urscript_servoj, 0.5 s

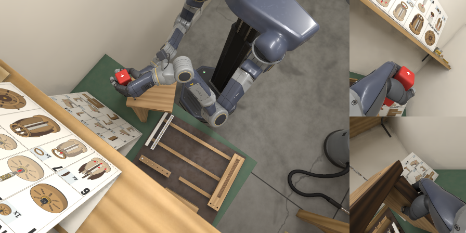R joints 41 15 -72 109 -21 -44 112, 553 -26 1067, 61 72 -32, 77 -64 1, 22, tips 15 25 125, 21 62 125, 4 62 126, -13 61 123, -29 59 109. L joints 11 71 -34 96 25 -72 101, 619 -3 1378, 48 -84 -25, -87 -48 -4, 9, tips 20 -28 122, 20 -59 123, 4 -47 122, -12 -52 121, -27 -70 109. Torso joints 656. Base. Camera 632 376 2103, -14 -20 -97, -82 57 0
servoj([0.7181, 0.2582, -1.2610, 1.9018, -0.3621, -0.7761, 1.9580]) # right
rq_move(197) # right
set_thumb([0.015, 0.025, 0.125]) # right
set_index([0.021, 0.062, 0.125]) # right
set_middle([0.004, 0.062, 0.126]) # right
set_ring([-0.013, 0.061, 0.123]) # right
set_little([-0.029, 0.059, 0.109]) # right
servoj([0.1965, 1.2363, -0.5892, 1.6688, 0.4356, -1.2522, 1.7712]) # left
rq_move(230) # left
set_thumb([0.020, -0.028, 0.122]) # left
set_index([0.020, -0.059, 0.123]) # left
set_middle([0.004, -0.047, 0.122]) # left
set_ring([-0.012, -0.052, 0.121]) # left
set_little([-0.027, -0.070, 0.109]) # left
set_torso([0.656])
set_base([0.000, 0.000, 0.0000])

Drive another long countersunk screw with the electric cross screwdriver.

servoj([0.7195, 0.2587, -1.2601, 1.9008, -0.3521, -0.7787, 1.9602]) # right
rq_move(237) # right
set_thumb([0.019, 0.064, 0.108]) # right
set_index([0.020, 0.046, 0.120]) # right
set_middle([0.005, 0.054, 0.123]) # right
set_ring([-0.012, 0.057, 0.121]) # right
set_little([-0.029, 0.055, 0.108]) # right
servoj([0.2062, 1.2178, -0.6026, 1.6772, 0.4314, -1.2392, 1.7729]) # left
rq_move(255) # left
set_thumb([0.022, -0.053, 0.115]) # left
set_index([0.020, -0.046, 0.119]) # left
set_middle([0.004, -0.045, 0.122]) # left
set_ring([-0.011, -0.050, 0.120]) # left
set_little([-0.027, -0.069, 0.109]) # left
set_base([0.000, 0.000, -0.0003])
